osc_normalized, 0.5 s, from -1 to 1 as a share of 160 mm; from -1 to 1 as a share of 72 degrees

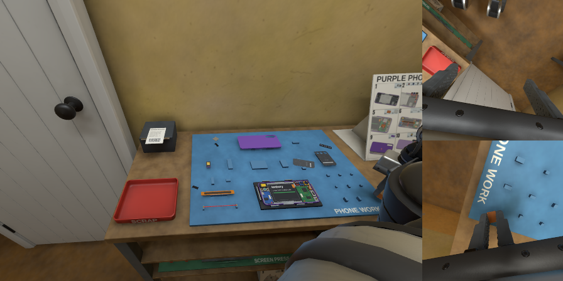R 73 -610 42, 0 0 -100, 100 5 0, 13. L 300 150 306, 0 0 -100, 0 100 0, 110. Base. Head -35 39. Camera 110 -49 478, 63 -44 -64, -57 -82 0

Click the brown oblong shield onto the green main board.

[0.292, 0.419, 0.115, -0.002, 0.001, -0.185, 0.82, 0.000, 0.000, 0.000, 0.000, 0.000, 0.000, -1.00, 0.000, 0.000, 0.000, 0.000, 0.000]
